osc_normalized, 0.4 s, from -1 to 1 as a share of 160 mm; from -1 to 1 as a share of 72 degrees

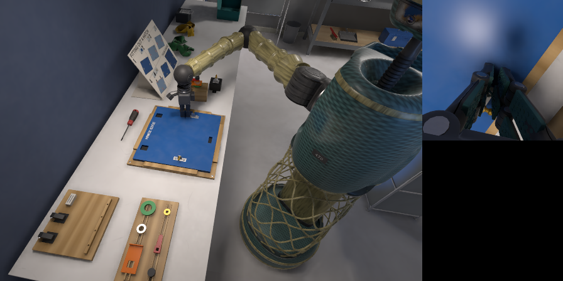R 389 -618 50, 0 0 -100, -54 -84 0, 10. Base. Camera 828 136 873, -41 -49 -77, -81 59 5

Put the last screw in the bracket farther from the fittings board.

[-0.046, -0.042, 0.027, -0.003, 0.001, -0.373, 1.00, 0.000, 0.000, 0.000]
